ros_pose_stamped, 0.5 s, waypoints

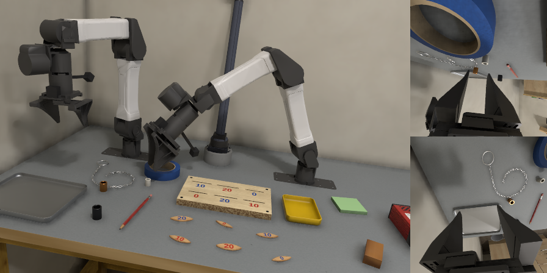R 264 -406 166, 0 2 -100, -5 100 2, 75. L 242 -161 57, 44 -57 -70, 78 63 -2, 38. Camera 1126 99 464, -94 -13 -32, -16 98 9
right_pose: {position: {x: 0.2636, y: -0.4056, z: 0.1661}, orientation: {x: 0.026, y: -1.000, z: -0.010, w: 0.001}}
right_gripper: {position: 0.0750}
left_pose: {position: {x: 0.2418, y: -0.1611, z: 0.0575}, orientation: {x: 0.392, y: 0.833, z: -0.177, w: 0.348}}
left_gripper: {position: 0.0380}

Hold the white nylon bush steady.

right_pose: {position: {x: 0.2635, y: -0.4056, z: 0.1661}, orientation: {x: 0.025, y: -1.000, z: -0.010, w: 0.001}}
left_pose: {position: {x: 0.2587, y: -0.1706, z: 0.0158}, orientation: {x: 0.392, y: 0.841, z: -0.170, w: 0.333}}
left_gripper: {position: 0.0350}
